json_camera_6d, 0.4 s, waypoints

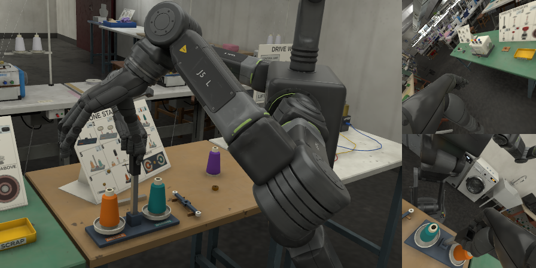R -189 71 1239, -8 94 34, 58 32 -75, 11, tips 15 28 124, 15 63 125, 6 45 63, -10 42 56, -22 41 51. L -160 21 710, -7 94 33, 99 1 16, 96, tips 15 12 123, 21 -106 124, 4 -106 125, -13 -107 122, -28 -104 102. Base. Camera 711, 7 -94 -32
{"right": {"position": [-0.189, 0.071, 1.239], "rotation": [0.808, -0.140, 0.572, 0.584, 0.316, -0.748], "gripper": 0.011, "thumb": [0.015, 0.028, 0.124], "index": [0.015, 0.063, 0.125], "middle": [0.006, 0.045, 0.063], "ring": [-0.010, 0.042, 0.056], "little": [-0.022, 0.041, 0.051]}, "left": {"position": [-0.160, 0.021, 0.710], "rotation": [-0.148, -0.334, 0.931, 0.987, 0.013, 0.161], "gripper": 0.096, "thumb": [0.015, 0.012, 0.123], "index": [0.021, -0.106, 0.124], "middle": [0.004, -0.106, 0.125], "ring": [-0.013, -0.107, 0.122], "little": [-0.028, -0.104, 0.102]}, "base": [0.000, 0.000, 0.000]}

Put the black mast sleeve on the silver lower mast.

{"right": {"position": [-0.191, 0.092, 1.246], "rotation": [0.808, -0.141, 0.572, 0.584, 0.316, -0.748], "gripper": 0.000, "thumb": [0.016, 0.044, 0.119], "index": [0.018, 0.048, 0.120], "middle": [0.006, 0.045, 0.063], "ring": [-0.010, 0.042, 0.056], "little": [-0.021, 0.041, 0.051]}, "left": {"position": [-0.159, 0.021, 0.710], "rotation": [-0.148, -0.334, 0.931, 0.987, 0.013, 0.162], "gripper": 0.096, "thumb": [0.015, 0.012, 0.123], "index": [0.021, -0.106, 0.124], "middle": [0.004, -0.106, 0.125], "ring": [-0.013, -0.107, 0.122], "little": [-0.028, -0.104, 0.102]}, "base": [0.000, 0.000, 0.000]}
